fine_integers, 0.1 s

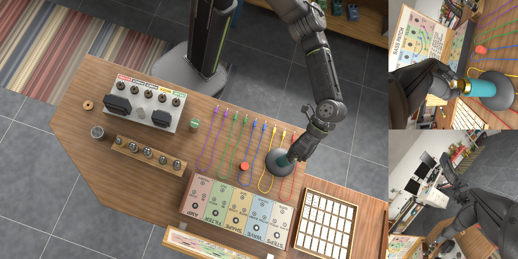R 563 -189 1291, 15 96 -24, 91 -23 -35, 81, tips 13 -10 103, 18 89 104, 3 90 105, -11 90 102, -24 88 86. L 199 731 961, 12 38 -92, -99 8 -10, 17, tips 12 -23 104, 19 -53 105, 5 -52 105, -8 -36 47, -18 -35 42. Base. Camera 600 570 1821, -23 -16 -96, -75 66 7
56254,-18852,129054,-16713,-9564,-9407,8060,1252,-1036,10329,1775,8900,10427,330,8963,10528,-1055,8991,10218,-2364,8786,8575,19898,73083,96140,-19015,20143,2795,1709,1173,-2261,10438,1935,-5281,10543,537,-5178,10506,-809,-3575,4694,-1837,-3518,4230,0,0,0

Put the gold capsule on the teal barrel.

56271,-18781,129075,-16707,-9575,-9421,8060,1252,-1034,10329,1776,8898,10428,330,8961,10529,-1056,8989,10218,-2364,8784,8576,19898,73109,96146,-19026,20163,2788,220,1284,-2810,10339,1935,-4982,10493,538,-4978,10456,-816,-3587,4685,-1796,-3475,4262,-7,1,-1
